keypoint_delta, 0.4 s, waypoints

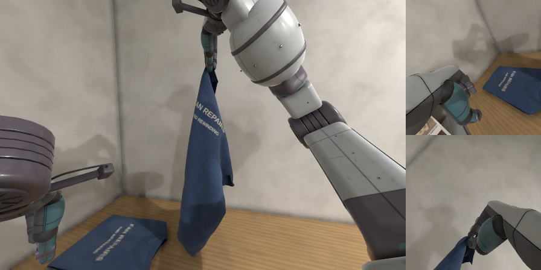R 26 -224 540, 3 69 72, 2 -72 69, 0, tips 21 41 153, 28 61 154, 5 59 154. L -326 244 262, -13 99 11, 75 17 -64, 45, tips 21 -25 153, 30 -91 155, 6 -91 155. Base. Head -45 5. Camera 527, 0 9 100, 100 0 0

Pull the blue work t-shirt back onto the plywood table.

R500500500t504529490i500480491m501492495 L500500500504501496497499502t500500500i500499500m500500500 B500500500
